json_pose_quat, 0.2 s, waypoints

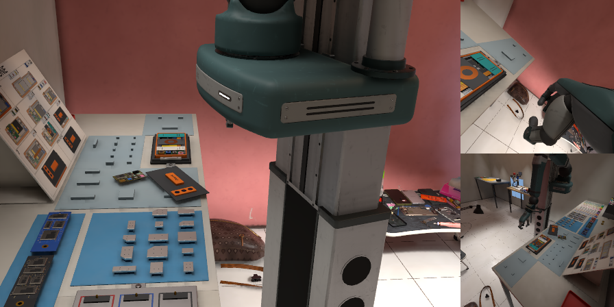R -88 -493 72, 0 0 -100, -32 -95 0, 16, tips 17 25 106, 17 69 107, 7 43 74. Base. Camera 399 742 527, -34 -86 -38, -93 36 3
{"arm": {"position": [-0.088, -0.493, 0.072], "rotation": [0.002, 0.987, -0.161, 0.000], "gripper": 0.016, "thumb": [0.017, 0.025, 0.106], "index": [0.017, 0.069, 0.107], "middle": [0.007, 0.043, 0.074]}, "base": [0.000, 0.000, 0.000]}

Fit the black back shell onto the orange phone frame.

{"arm": {"rotation": [0.002, 0.987, -0.160, 0.001], "middle": [0.006, 0.043, 0.074]}, "base": [-0.010, 0.000, 0.022]}
